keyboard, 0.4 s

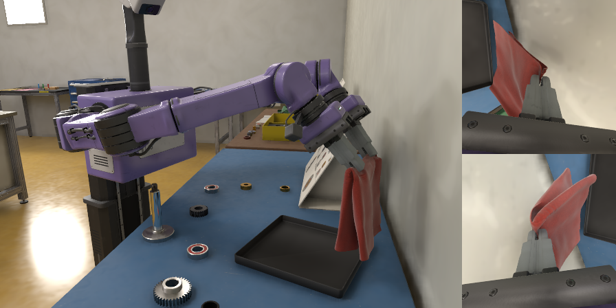R 238 216 675, 62 76 -20, -64 64 42, 3. L 294 215 760, 43 75 -50, 64 -65 -42, 3. Base. Camera 466, -1 27 96, 100 2 0

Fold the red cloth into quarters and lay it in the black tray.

R> a10 f67 w4 i2 j3 x3 L> a9 f67 w4 i2 j3 x3
